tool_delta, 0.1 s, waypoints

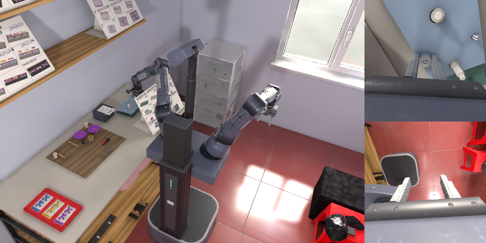R 553 1135 1389, 0 100 0, 89 0 -46, 62. L -292 1390 1879, -1 100 0, -58 -1 81, 25. Base. Camera 1441, 3 64 77, 100 -4 0

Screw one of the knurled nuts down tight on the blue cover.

R499500500500500499500 L500500502501499608485 B500500499
